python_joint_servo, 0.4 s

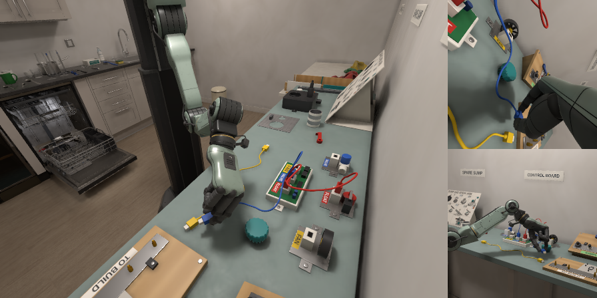R joints 8 26 97 -28 -78 -17, 708 -209 53, -4 -57 -82, 99 -14 5, 6, tips 20 38 148, 22 72 150, 8 54 75, -13 52 67. Torso joints 612. Base. Camera 1008 -336 459, -72 42 -56, 54 84 -6
arm.servo_j([0.146, 0.445, 1.692, -0.482, -1.367, -0.300])
arm.gripper.move(0.006)
arm.move_thumb(0.020, 0.038, 0.148)
arm.move_index(0.022, 0.072, 0.150)
arm.move_middle(0.008, 0.054, 0.075)
arm.move_ring(-0.013, 0.052, 0.067)
torso.move(0.612)
base.move(0.000, 0.000, 0.000)

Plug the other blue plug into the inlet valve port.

arm.servo_j([0.096, 0.376, 1.893, -0.448, -1.503, -0.076])
arm.gripper.move(0.000)
arm.move_thumb(0.022, 0.055, 0.143)
arm.move_index(0.024, 0.055, 0.144)
